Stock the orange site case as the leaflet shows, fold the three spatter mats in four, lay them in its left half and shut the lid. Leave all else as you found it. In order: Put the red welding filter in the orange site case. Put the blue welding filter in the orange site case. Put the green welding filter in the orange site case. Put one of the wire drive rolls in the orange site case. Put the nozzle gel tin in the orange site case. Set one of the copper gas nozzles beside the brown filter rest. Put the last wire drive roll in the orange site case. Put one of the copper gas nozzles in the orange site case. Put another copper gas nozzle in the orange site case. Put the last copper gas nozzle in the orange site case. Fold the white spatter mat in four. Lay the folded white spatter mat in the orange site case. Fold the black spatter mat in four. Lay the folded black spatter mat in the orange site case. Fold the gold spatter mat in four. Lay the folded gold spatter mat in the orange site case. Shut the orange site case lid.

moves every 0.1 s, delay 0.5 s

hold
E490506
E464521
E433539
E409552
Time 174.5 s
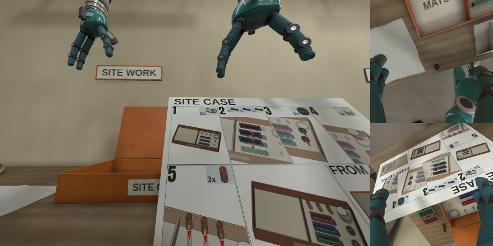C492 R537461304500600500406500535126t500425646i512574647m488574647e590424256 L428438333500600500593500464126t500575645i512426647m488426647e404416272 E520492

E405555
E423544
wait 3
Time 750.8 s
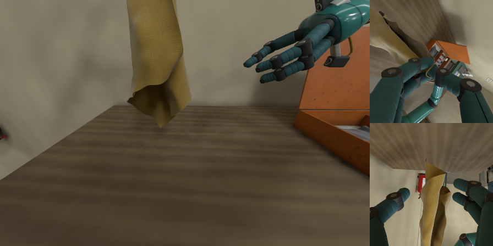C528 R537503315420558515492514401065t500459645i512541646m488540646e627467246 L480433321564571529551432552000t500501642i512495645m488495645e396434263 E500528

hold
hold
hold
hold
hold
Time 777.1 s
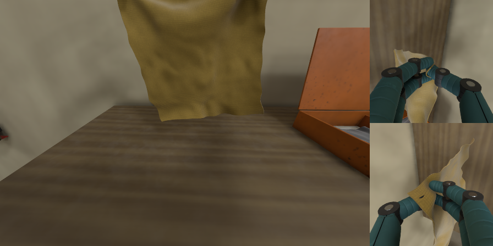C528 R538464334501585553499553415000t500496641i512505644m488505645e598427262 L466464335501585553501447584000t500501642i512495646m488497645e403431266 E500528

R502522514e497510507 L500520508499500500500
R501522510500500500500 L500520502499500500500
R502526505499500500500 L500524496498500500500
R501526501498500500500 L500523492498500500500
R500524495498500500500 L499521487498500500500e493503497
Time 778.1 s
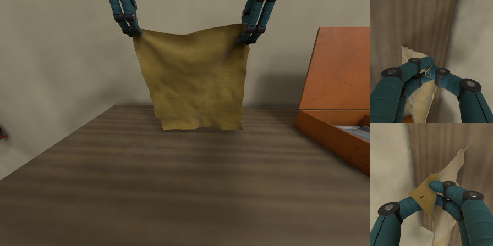C528 R541489348501586551499551414000t500496641i512505644m488505645e596438269 L467483348501586550501450586000t500501642i512495646m488497645e406440273 E500528

R500518479497500500500 L500517479497500500500
R500518479497500500500 L500517479497500500500
R500518479497500500500 L500516480497500500500
R500517479497500500500e505501497 L499516480497500500500
R500517479496500500500 L500516479497500500500
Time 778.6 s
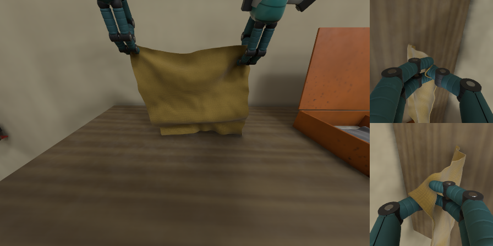C528 R541501340501588548499548412000t500496641i512505644m488505645e599442268 L467494337501588547501453588000t500501642i512495646m488497645e402442270 E500528

R500517479496500500500 L500516479496500500500
R500517479496500500500 L500516479496500501500
R500517479496500500500 L500515479496500501500
R500516478496500500500 L499515479496499500500
R500517478496500500500 L499516479496499500500e496502498
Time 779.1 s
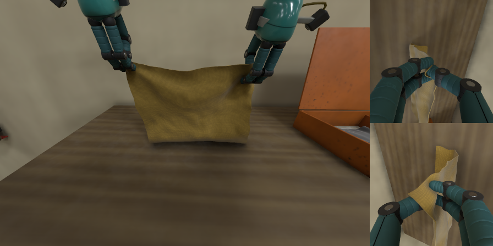C528 R540510329501590543499543410000t500496641i512505644m488505645e603444266 L466503326501591542501458591000t500501642i512495646m488497645e398445269 E500528

R500517478496500500500 L500515479496500500500
R500516478496500500500 L501514479496501500500
R500515477495500500500 L500515478495500500500
R500514477495500500500 L499514478495500500500
R500514477495500500500 L499514478495500500500
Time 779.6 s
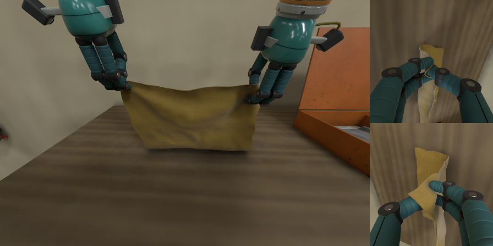C528 R540519318500593537499537407000t500496642i512505644m488505645e605447265 L466510316500593537502463593000t500501642i512495646m488497645e395448268 E500528

R500514477495500500500 L500514478495500500500
R500513480495500500500e500502501 L500512481495500500500
R500510483495501500500 L500510484496500500500
R500508487 L500508488497500500500
R500505491498500500500 L500505492
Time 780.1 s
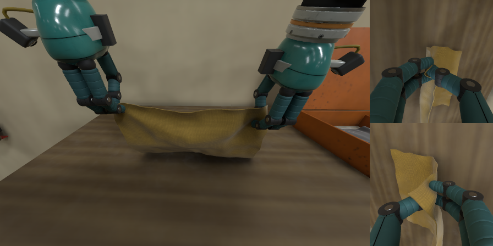C528 R540528304500596529499529404000t500496642i512505644m488505645e607450265 L466520303500596529501471596000t500501642i512495646m488497645e394450268 E500528

R500503495 L500503495499500500500
hold
hold
hold
R501500504 L501500505
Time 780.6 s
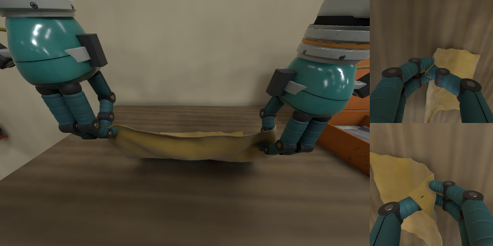C528 R540534294500598522498522402000t500496642i512505643m488505645e608452265 L466526293500598522501478598000t500501642i512495646m488497645e393453268 E500528

R502500509499500500500 L502500511499500500500e505497503
R502500514 L503501517
R503500518498500500500 L504501522498500500500
R503501519 L504502523498500500500
R504501519498500500500 L505502523498500500500
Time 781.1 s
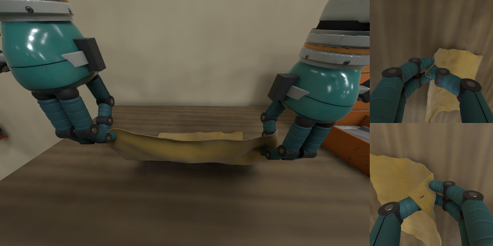C528 R540535293500598521498521402000t500496642i512505643m488505645e608452265 L466526292500598521501479598000t500501642i512496646m488497645e393453268 E500528

R504502519498500500500 L506503523498500500500
R505503519498500500500 L506504522498500500500
R506504518498500500500 L506506522498500500500
R506505518498500500500 L506506522497501500500
R506505517498500500500 L506506522497501500500
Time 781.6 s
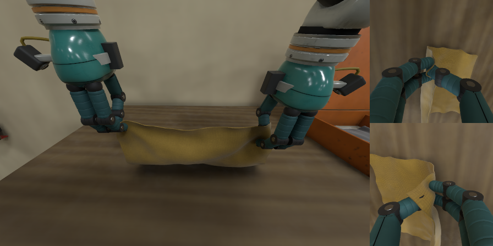C528 R541535300500598518498518402000t500496642i512505643m488505645e607453266 L467527301500598518501482598000t500501642i512496646m488497645e396454270 E500528

R506505517497500500500 L506507522498500500500
R506507517497500500500 L506510520498500500500
R505509517498500500500e493504505 L506513519498500500500
R505509516498500500500 L506514518498500500500
R505509515498500500500 L505514517498500499500
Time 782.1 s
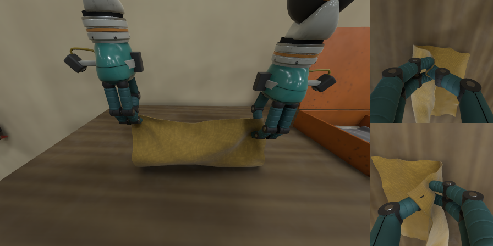C528 R544537310500599514498514401000t500496642i512505643m488505645e605455268 L471529313500599513501487599000t500501642i512496646m488497645e403457275 E500528

R505512515498500500500 L505516517497500499500
R506511515498500500500 L505516517497500500500
R505511515497500500500 L505516517498500500500
R505512514497500500500 L505517516498500500500
R504513513497500500500 L504518514497500500500
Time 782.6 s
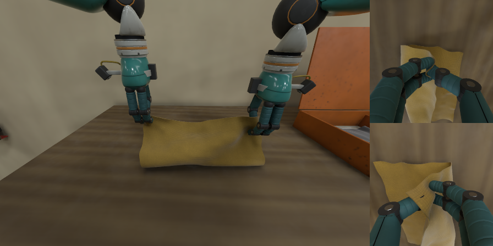C528 R547541319500600509498509400000t500496642i512505643m488505645e602458270 L474535324500600508502492600000t500501642i512496646m488497645e412462279 E500528

R504513513497500500500 L503519512497500500500
R504514513497500500500 L503520512498500500500
R503515512497500500500 L503520512498500500500
R503513510498500500500 L502518510497500500500
R502511508498500500500 L501515508
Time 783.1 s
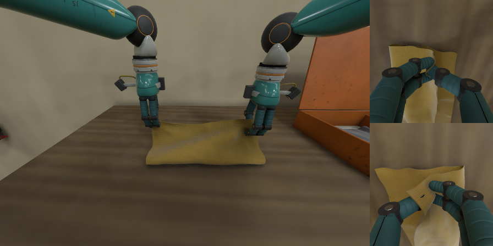C528 R550548327500600503498503400000t500496642i512505643m488505645e597464274 L477544333500600503502497600000t500501642i512496646m488497645e422470282 E500528

R501509505 L501512505499500500500
R500507503499500500500 L500510502
L500505501
hold
hold
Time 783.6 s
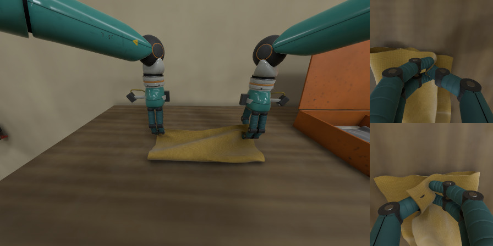C528 R552555333500600497499497400000t500496642i512505643m488505645e591471277 L479554339500600496502504600000t500501642i512496646m488497645e433478283 E500528

R500500500
hold
hold
hold
hold
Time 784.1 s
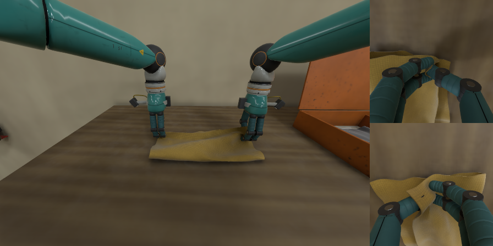C528 R553558335500600495499495400000t500496642i512505643m488505645e588474278 L479558340500600495502505600000t500501642i512496646m488497645e438481283 E500528

R500497501 L500499500
R500494502 L500498499
R500490503 L500497498
R500489504 L500497498
R500489506e495492502 L500498498499500500500
R500492507e493494503
R500497509 L500500498
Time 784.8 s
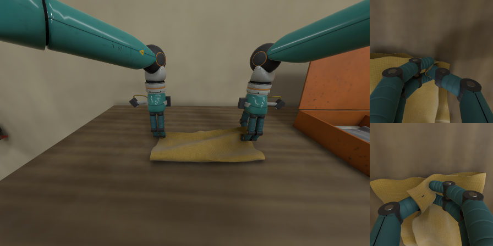C528 R553558335500600495499495400000t500496642i512505643m488505645e588474278 L479558340500600496502504600000t500501642i512496646m488497645e437481283 E500528

R500503510
R500506510 L499501499
R500508507 L499501499
R500509504 L499502499
R500509502 L500502500
